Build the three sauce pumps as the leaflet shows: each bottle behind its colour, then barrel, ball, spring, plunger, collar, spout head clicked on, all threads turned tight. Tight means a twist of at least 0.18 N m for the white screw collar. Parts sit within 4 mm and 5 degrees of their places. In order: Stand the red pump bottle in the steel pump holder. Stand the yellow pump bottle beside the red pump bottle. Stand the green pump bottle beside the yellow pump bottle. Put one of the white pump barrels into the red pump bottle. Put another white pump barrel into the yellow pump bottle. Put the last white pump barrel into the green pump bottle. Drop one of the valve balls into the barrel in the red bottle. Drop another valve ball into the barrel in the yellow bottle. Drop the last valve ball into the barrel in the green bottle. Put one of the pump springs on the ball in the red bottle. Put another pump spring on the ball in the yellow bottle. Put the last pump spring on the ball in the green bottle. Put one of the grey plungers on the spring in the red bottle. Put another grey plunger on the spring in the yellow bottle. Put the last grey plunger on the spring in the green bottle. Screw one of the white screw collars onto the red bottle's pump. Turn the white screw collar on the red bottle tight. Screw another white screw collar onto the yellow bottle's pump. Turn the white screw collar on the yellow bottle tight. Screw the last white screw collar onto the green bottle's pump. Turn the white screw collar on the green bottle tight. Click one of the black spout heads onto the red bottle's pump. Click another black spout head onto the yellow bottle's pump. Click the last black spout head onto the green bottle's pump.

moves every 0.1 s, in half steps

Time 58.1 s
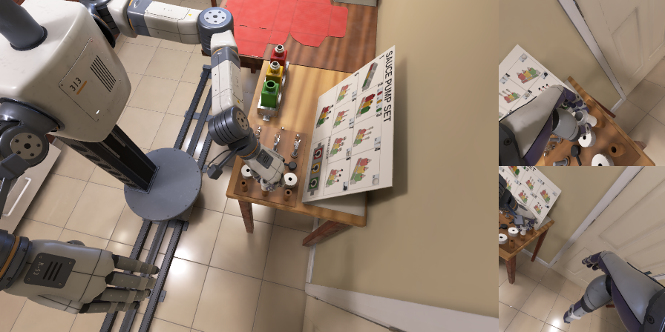C567 R443609253500600500597500477096t515488623i521606624m504606625r487607622l472604602e342586240 L506667308500600500412500548019t515473625i524440626m506439626r490460566l478461559e474622404

Lt501495499i499503499m500501499
L500496500t501489497i499506498m500502498r500500498l501500499
L500482500t501487497i499507498m500503498r500500497l501499497e500484496
L500460500e501472498
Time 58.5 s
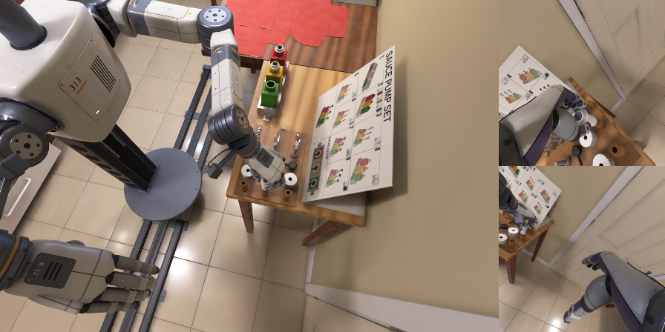C567 R443609253500600500597500477096t515488623i521606624m504606625r487607622l472604602e342586240 L507664308500600500412500548016t515471624i524440626m506438625r490460564l479460557e474621403

L498428499r500500497e499458494
L497402501m500505498r500500497l500500498e497446493
L499384502l500500498
L501386510r500500497l500500498
